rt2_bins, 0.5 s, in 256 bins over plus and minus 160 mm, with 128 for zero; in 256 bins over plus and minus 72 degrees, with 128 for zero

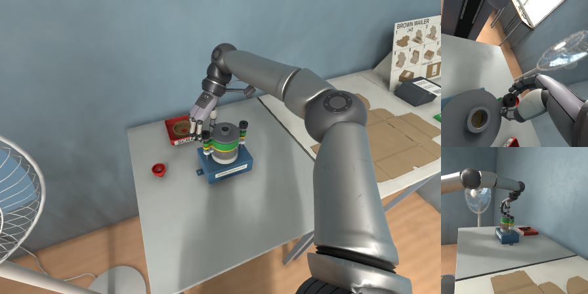R 530 -153 172, 1 0 -100, -44 90 -1, 33, tips 13 16 105, 20 62 105, 5 62 105, -8 34 55. Base. Head -22 48. Camera 125 -32 580, 62 -26 -74, -38 -92 0

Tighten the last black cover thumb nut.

0 128 128 128 128 128 131 150 128 128 128 128 128 128 128 128 128 128 128 128 128 128 128 128 128
